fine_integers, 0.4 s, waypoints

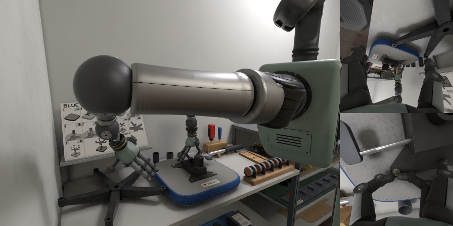R 623 -203 74, -11 5 -99, 46 89 -1, 4, tips 0 -13 129, 23 92 138, 0 9 131, -23 93 137. L 523 291 223, 7 -54 -84, 99 13 0, 126, tips 0 76 145, 23 -74 147, 0 -74 147, -23 -74 147. Base. Camera -57 690 568, 69 -70 -17, -71 -70 -2
62325,-20264,7375,-7162,-29342,-343,421,0,-1295,12906,2303,9165,13796,0,896,13104,-2303,9312,13697,52305,29066,22290,17493,20040,-5255,12610,0,7574,14486,2303,-7404,14655,0,-7404,14655,-2303,-7405,14655,0,0,0

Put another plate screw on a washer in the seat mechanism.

62346,-20272,7031,-7171,-29348,-344,0,0,-1002,12792,2303,9131,13773,0,518,12967,-2303,9389,13629,52306,29060,22289,17495,20046,-5257,12610,0,7574,14486,2303,-7404,14655,0,-7404,14655,-2303,-7404,14655,6,-2,0
